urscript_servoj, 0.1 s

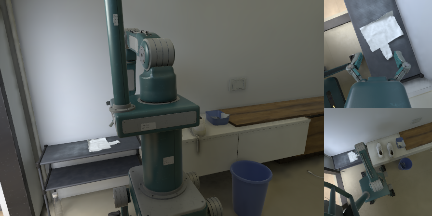R joints -5 74 96 -79 -37 -164, 523 166 578, 21 61 -76, 95 -31 1, 69. Base. Camera -796 235 1052, 92 -28 -29, -30 -95 -3
servoj([-0.0928, 1.2828, 1.6694, -1.3792, -0.6472, -2.8686])
rq_move(2)
set_base([0.000, 0.000, 0.0000])

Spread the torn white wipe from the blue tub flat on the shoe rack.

servoj([-0.0960, 1.2750, 1.6796, -1.3730, -0.6528, -2.8716])
